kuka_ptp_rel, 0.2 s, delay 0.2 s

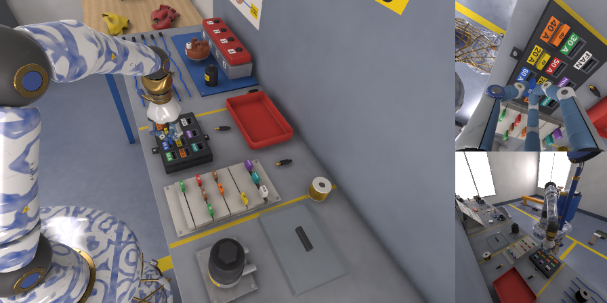R joints -46 22 13 103 -7 54 48, 315 371 79, 3 0 -100, 97 24 3, 3, tips 0 -10 145, 5 8 142, -4 8 143. Torso joints 477. Camera 384 -188 677, 13 62 -77, 99 -14 5

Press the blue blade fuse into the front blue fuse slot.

PTP_REL {A1 -0.17, A2 0.25, A3 -0.13, A4 0.08, A5 -0.08, A6 -0.30, A7 0.60}
GRIP(52.5)
